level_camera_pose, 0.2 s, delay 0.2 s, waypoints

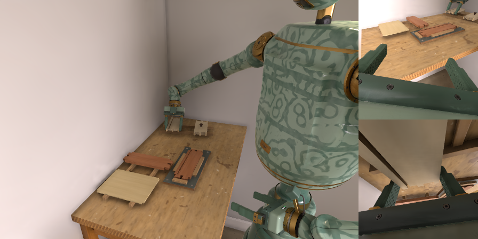R -44 589 1158, -8 82 -57, 99 -1 -15, 70. L 192 514 529, -67 18 72, 74 26 63, 110. Base. Camera 1477, -1 42 91, 100 2 0
R489647540492582443599499485070 L548629382433518572574526563110 B500500500

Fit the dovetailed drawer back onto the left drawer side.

R489637540492582443599499485060 B500500501
